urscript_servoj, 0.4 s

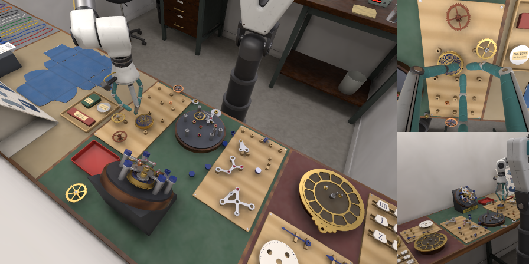R joints 81 62 -103 105 -99 71 -16, 437 -268 941, -1 1 -100, -49 -87 0, 18, tips 0 -15 200, 13 8 199, -13 8 200. Torso joints 505. Camera 827 175 1547, -56 -25 -79, -50 86 8
servoj([1.4142, 1.0782, -1.7984, 1.8253, -1.7334, 1.2407, -0.2812])
rq_move(229)
set_thumb([0.000, -0.015, 0.200])
set_index([0.013, 0.008, 0.199])
set_middle([-0.013, 0.008, 0.200])
set_torso([0.505])

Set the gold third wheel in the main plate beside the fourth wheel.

servoj([1.4087, 1.1043, -1.8051, 1.6694, -1.6914, 1.2054, -0.4663])
set_thumb([0.000, -0.016, 0.200])
